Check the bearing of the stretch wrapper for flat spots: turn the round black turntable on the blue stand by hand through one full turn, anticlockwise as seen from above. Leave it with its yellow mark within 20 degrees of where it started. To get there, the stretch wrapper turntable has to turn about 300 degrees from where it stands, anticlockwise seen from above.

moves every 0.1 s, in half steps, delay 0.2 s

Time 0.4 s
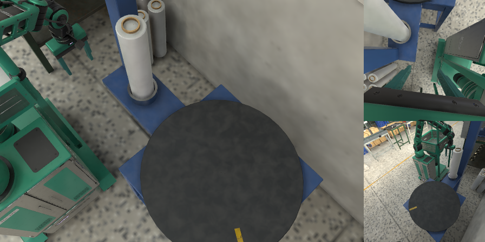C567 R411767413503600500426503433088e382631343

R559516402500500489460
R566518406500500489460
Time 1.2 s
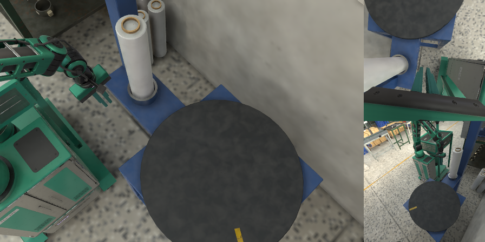C567 R442774378520598502428516433000e383627329

R604516448500502486500
R607518450500500486500
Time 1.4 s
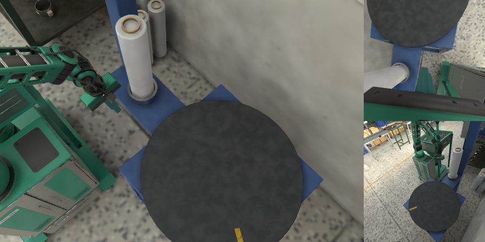C567 R455777371525597503428520433000e387629327

R607522453500500486500
R607526456501500487500
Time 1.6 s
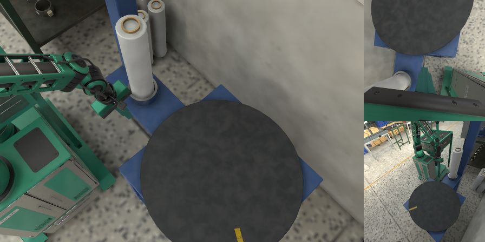C567 R463778367528596502429522433000e392631326

R607530459500500486500e571540488
R604534459500500486500e572544489
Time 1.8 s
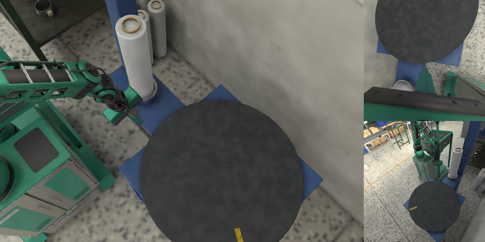C567 R475781362532595503430525433000e398634325

R604536462501500484500e575548486
R603540460503500486500
